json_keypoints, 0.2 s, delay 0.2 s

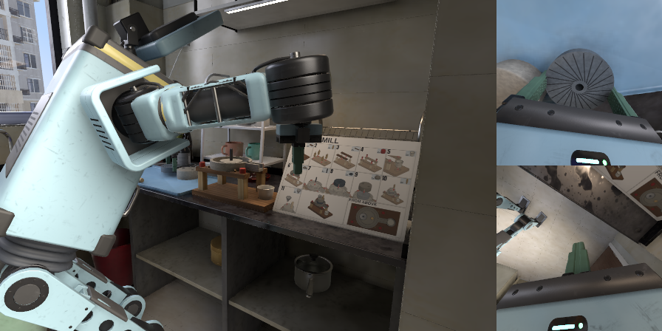R 433 -353 201, 1 -1 -100, 85 -52 1, 0. L 502 603 41, 0 0 -100, 13 99 0, 101. Base. Camera -155 -873 363, 62 76 -19, 78 -63 1
{"right": {"points": [432.1, -352.2, 320.9, 424.9, -347.8, 200.8, 441.9, -358.2, 201.1]}, "left": {"points": [501.7, 603.2, 161.3, 509.9, 663.0, 41.1, 493.6, 542.8, 41.4]}, "base": [0.0, 0.0, 0.000]}

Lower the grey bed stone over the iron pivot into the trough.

{"right": {"points": [431.4, -353.0, 320.6, 424.3, -348.4, 200.5, 441.4, -359.0, 200.7]}, "left": {"points": [503.8, 569.3, 246.8, 518.4, 622.6, 126.7, 489.3, 515.2, 127.0]}, "base": [-0.1, 0.1, 0.000]}
